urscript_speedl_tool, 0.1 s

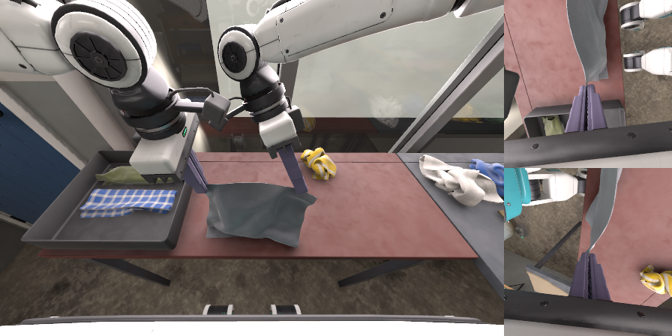R 102 293 206, 43 86 -28, 0 31 95, 2. L -110 298 209, 7 99 8, -1 8 -100, 2. Base. Head 0 49. Camera 1281, 0 75 66, 100 0 0

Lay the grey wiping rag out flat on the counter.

speedl(in_tool([0.037, 0.117, 0.070, -0.23, 0.14, 0.12]), a=5) # right
rq_move(255) # right
speedl(in_tool([-0.003, -0.086, 0.106, 0.00, 0.00, 0.00]), a=5) # left
rq_move(255) # left
set_base([0.000, 0.000, 0.00])
set_head([0.00, 0.00])
